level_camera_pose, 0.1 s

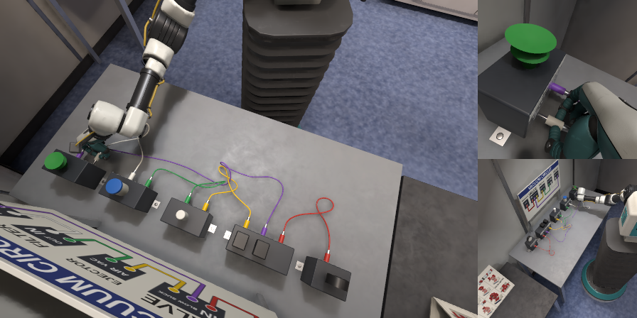R -465 689 265, -6 95 -32, -94 6 33, 2, tips 20 34 106, 19 57 108, 7 45 63, -10 43 56, -22 42 51. Base. Camera 718, 0 94 35, 100 0 0
R384672316494595468406506533002t500500500i500500500m500500500r500500500l500500500 B500500500

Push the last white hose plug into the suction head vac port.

R384672316494595468406505533000t501507497i501495497m500499501
